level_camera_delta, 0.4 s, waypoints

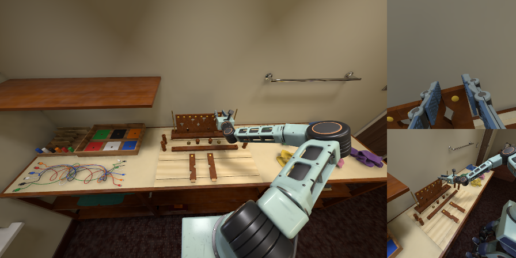R 185 560 727, -4 22 97, 100 0 4, 40. Base. Camera 814, 0 70 71, 100 0 0

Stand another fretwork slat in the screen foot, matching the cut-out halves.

R500503500500500500491 B500500500
